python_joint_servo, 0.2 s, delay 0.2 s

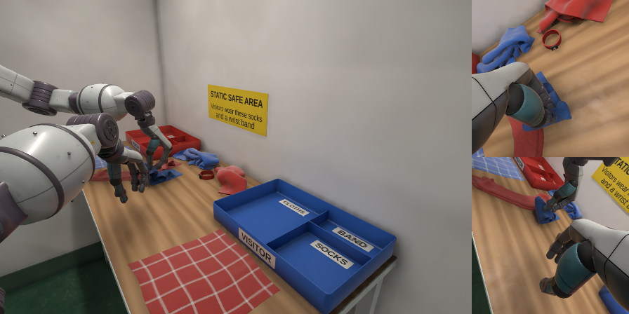R joints 27 48 -42 122 43 -62 11, 515 -136 96, 1 0 -100, 75 66 1, 44, tips 21 26 153, 30 90 155, 6 90 154. L joints 57 30 -65 91 47 -87 58, 648 70 71, -43 -5 -90, -90 -9 43, 2, tips 18 -47 154, 25 -69 155, 6 -70 153. Torso joints 570. Base. Camera 382 -884 477, 54 76 -36, 82 -57 1
right.servo_j([0.463, 0.845, -0.726, 2.125, 0.746, -1.075, 0.188])
right.gripper.move(0.044)
right.move_thumb(0.021, 0.026, 0.153)
right.move_index(0.030, 0.090, 0.155)
right.move_middle(0.006, 0.090, 0.154)
left.servo_j([0.992, 0.525, -1.129, 1.591, 0.817, -1.512, 1.018])
left.gripper.move(0.002)
left.move_thumb(0.018, -0.047, 0.154)
left.move_index(0.025, -0.069, 0.155)
left.move_middle(0.006, -0.070, 0.153)
torso.move(0.570)
base.move(0.000, 0.000, 0.000)

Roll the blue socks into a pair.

right.servo_j([0.462, 0.845, -0.726, 2.124, 0.747, -1.074, 0.187])
right.move_thumb(0.022, 0.025, 0.153)
right.move_index(0.030, 0.090, 0.154)
left.servo_j([1.011, 0.488, -1.113, 1.476, 0.908, -1.552, 1.028])
left.gripper.move(0.000)
left.move_thumb(0.025, -0.084, 0.138)
left.move_index(0.029, -0.046, 0.146)
left.move_middle(0.007, -0.065, 0.150)
